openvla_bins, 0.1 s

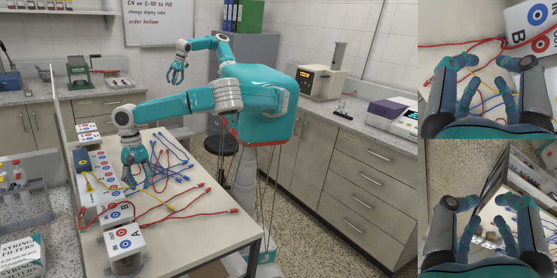R -211 -339 1590, -32 88 35, 24 43 -87, 34, tips 0 -24 124, 24 0 123, 0 24 123, -24 0 123. L -215 139 835, 11 96 25, -57 27 -78, 35, tips 0 25 122, 25 0 123, 0 -24 123, -25 0 124. Base. Camera 649, 4 -90 -44

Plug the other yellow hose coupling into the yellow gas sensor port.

128 128 128 128 128 128 69 128 128 128 128 128 128 128 128 128 128 128 128 134 127 134 129 149 122 72 128 128 128 127 128 128 128 128 128 128 128 128 128 128 128
